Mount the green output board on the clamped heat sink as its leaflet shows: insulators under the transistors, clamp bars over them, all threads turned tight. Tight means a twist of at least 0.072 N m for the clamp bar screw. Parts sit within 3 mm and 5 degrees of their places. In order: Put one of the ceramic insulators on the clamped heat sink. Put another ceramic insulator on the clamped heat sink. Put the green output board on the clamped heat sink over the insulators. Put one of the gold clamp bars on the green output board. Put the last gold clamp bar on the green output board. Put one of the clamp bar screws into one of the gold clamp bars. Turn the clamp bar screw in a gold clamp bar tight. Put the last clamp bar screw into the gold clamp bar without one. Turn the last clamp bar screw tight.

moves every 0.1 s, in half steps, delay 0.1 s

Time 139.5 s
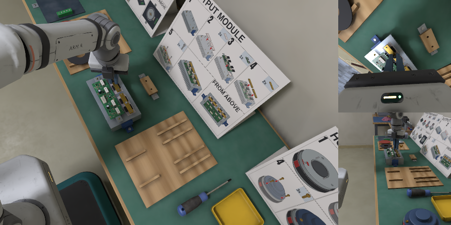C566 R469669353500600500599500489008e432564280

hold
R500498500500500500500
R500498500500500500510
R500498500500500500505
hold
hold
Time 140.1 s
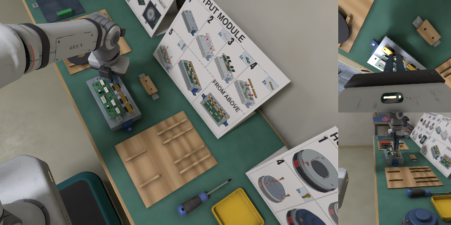C566 R469669353500600500597500476012e432564280

R500500498500492500500
R500500498500454500500
R500500500500412500500
R500500500500386498500
R500500500500382498500
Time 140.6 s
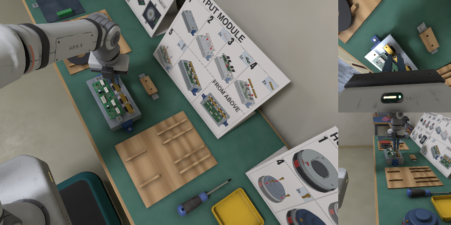C566 R469668353500600500600500506012e432564280

R498498500498382498500
R498498500498382500500
R500500500500380500500
R500500498500380500500
R500500500500382500500
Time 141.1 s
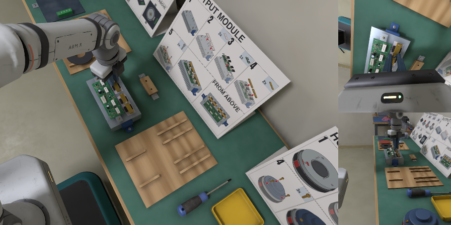C566 R469668353500600500545500589012e432564280

R500500500498382498500
R500500500500382498500
R500500500500382500500
R500500500500382500500
R500500500498382498500
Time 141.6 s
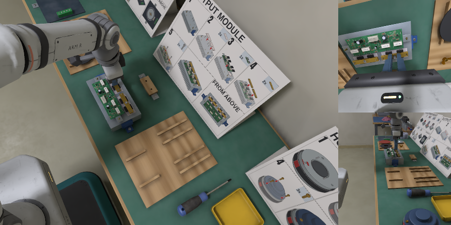C566 R469668353500600500446500584012e432564280

R500498500498380498500
R500498500500380500500
R500500500500382500500
R500500498500382498500
R500500500500382498500
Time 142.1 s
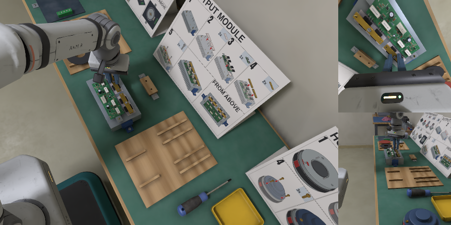C566 R469668353500600500400500496012e432564280

R500500500498382500500
R500500500498382500500
R500500500500380498500
R500498500500380498500
R500500500500382500500
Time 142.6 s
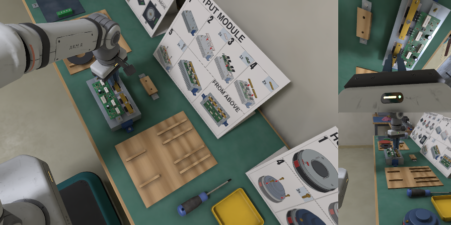C566 R469669353500600500453500412012e432564280

R500500500500382500500
R500502500500382500500
R500500500500382498500
R500500500500388498487
R500500500500428500500
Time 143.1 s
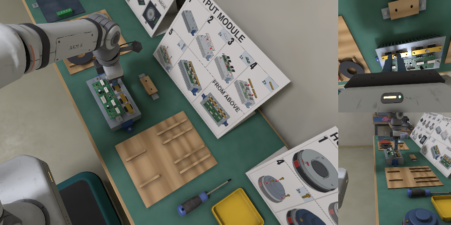C566 R469669353500600500553500415012e432564280

R500500498500470500500
hold
R500500498500508500500
R500500498500548500500
R500500498500590500500
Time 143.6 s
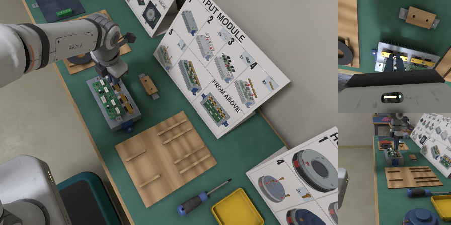C566 R469669353500600500576500435008e432564280

R500500498500614502500
R500500498500618502500
R500500498500620502500
R500500498500618500500
R500500500500618500500
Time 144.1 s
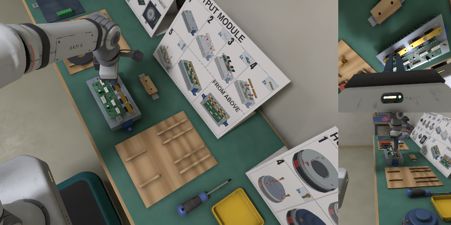C566 R469669353500600500495500400008e432564280

R500500500500618500500
R500500500500620502500
R500500500500620502500
R500500500500618500500
R500500500500618500500
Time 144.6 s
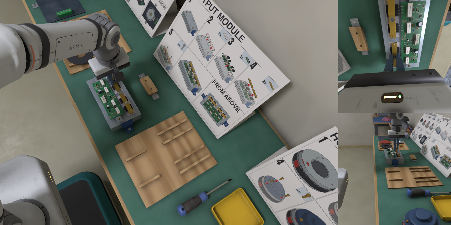C566 R469669353500600500411500454008e432564280

R500500500502618500500
R500500500502618500500
R500500500502618502500
R500500500500620502500
R500500500500620502500
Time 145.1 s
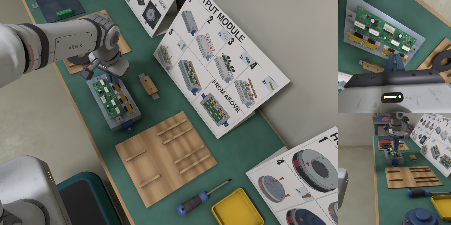C566 R469669353500600500415500553008e432564280

R500500500500618500500
R500500500502618500500
R500500500502618500500
R500500500502618502500
R500500498500618502500
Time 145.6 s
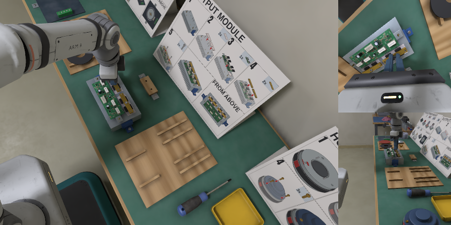C566 R469669353500600500503500600008e432564280

R500500498500620500500
R500500498500620500500
R500500498500618500500
R500498498500618500500
R500498498500618500500
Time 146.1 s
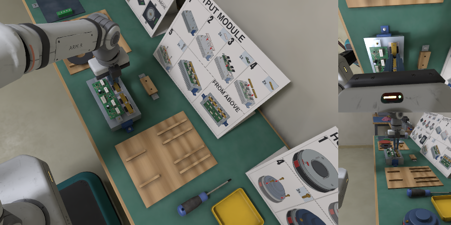C566 R469669353500600500588500547008e432564280

R500498498500612502500
R500498498500572500500
R500498498500530500500
hold
hold
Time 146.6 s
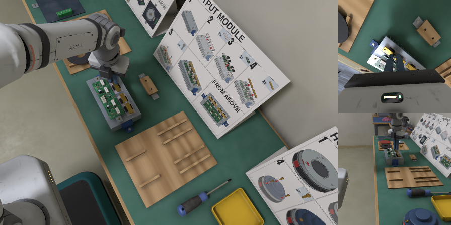C566 R469669353500600500597500476008e432564280

R500498498500498500510
R500498498500498500505
hold
hold
R500500500500492500500
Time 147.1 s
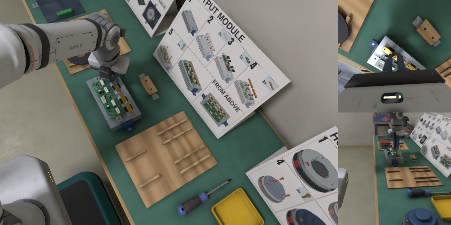C566 R469669352500600500597500476013e432564280

R500500500500454500500
R500498500500412500500
R500498500500386498500
R500498500500382498500
R498500500498382500500
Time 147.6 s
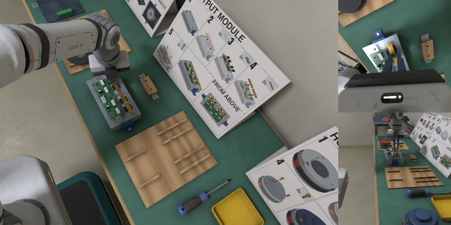C566 R469669353500600500593500536013e432564280

R498500500498382500500
R500500500500380500500
R500498500500380500500
R500498500500382498500
R500500500500382498500
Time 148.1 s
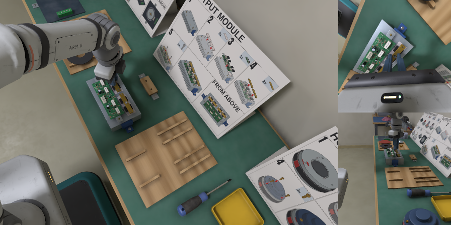C566 R469668353500600500515500599013e432564280

R500500500500382500500
R500500500498382500500
R500500500498382498500
R500500500500380498500
R500500500500380500500
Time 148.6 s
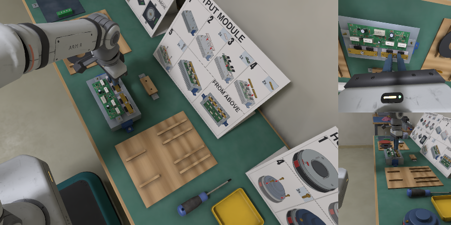C566 R469668353500600500423500564013e432564280

R500500500500382500500
R500500500500382500500
R500498500500382498500
R500500500498382498500
R500500500498382498500
